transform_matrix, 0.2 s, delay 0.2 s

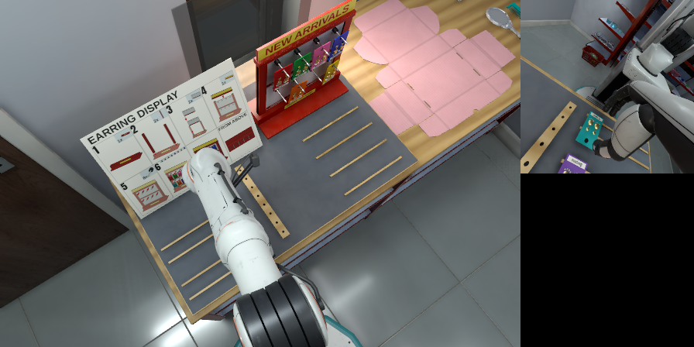R 487 -111 73, 0 0 -100, -100 0 0, 71, tips 22 20 177, 34 112 178, 9 112 178, -14 57 94, -31 55 85. Base. Camera 309 -17 1096, 30 -20 -93, -56 -83 0
matrix: -0.002 -1.000 0.003 0.487 -1.000 0.002 0.004 -0.111 -0.004 -0.003 -1.000 0.073; gripper: 0.071; thumb: 0.022 0.020 0.177; index: 0.034 0.112 0.178; middle: 0.009 0.112 0.178; ring: -0.014 0.057 0.094; little: -0.031 0.055 0.085
base: 0.000 0.000 0.000

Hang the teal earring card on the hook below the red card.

matrix: 0.001 -1.000 -0.010 0.487 -1.000 -0.001 0.006 -0.108 -0.006 0.010 -1.000 0.071; middle: 0.009 0.113 0.178; ring: -0.014 0.057 0.093; little: -0.030 0.056 0.085
